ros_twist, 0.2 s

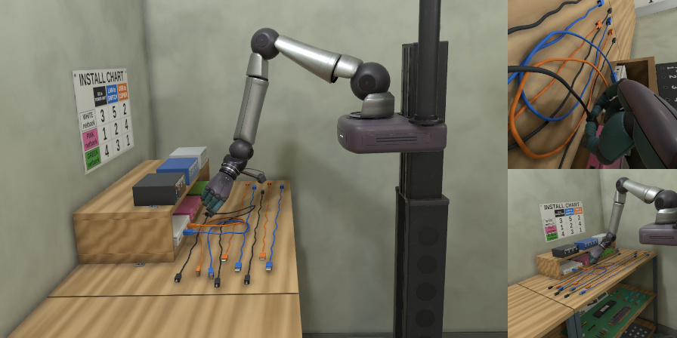R 564 56 37, 56 1 -83, -1 100 0, 2, tips 18 34 106, 19 57 108, 7 45 63, -10 43 56, -22 42 51. Base. Camera 341 1432 496, 5 -97 -22, -100 -4 -5

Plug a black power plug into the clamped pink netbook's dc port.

twist: {linear: {x: 0.028, y: 0.002, z: -0.001}, angular: {x: 0.00, y: 0.00, z: 0.00}}
gripper: {position: 0.000}
thumb: {thumb_x: 0.000, thumb_y: 0.000, thumb_z: 0.000}
index: {index_x: 0.000, index_y: 0.000, index_z: 0.000}
middle: {middle_x: 0.000, middle_y: 0.000, middle_z: 0.000}
ring: {ring_x: 0.000, ring_y: 0.000, ring_z: 0.000}
little: {little_x: 0.000, little_y: 0.000, little_z: 0.000}
cmd_vel: {linear: {x: 0.000, y: 0.000}, angular: {z: 0.00}}
